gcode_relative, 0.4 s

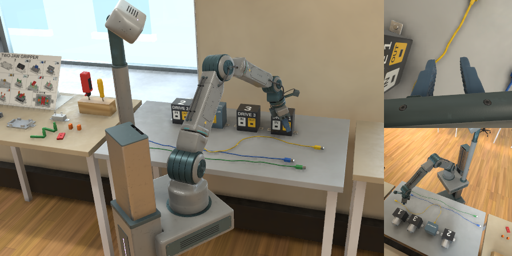R 675 156 942, 30 -15 -94, -44 -90 0, 33. Base. Camera -622 -1200 1917, 45 76 -46, 84 -54 -5

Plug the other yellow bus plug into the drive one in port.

G91 G1 X52.7 Y-69.4 Z-16.7 A0.2 B-0.5 C-16.1 S32.8
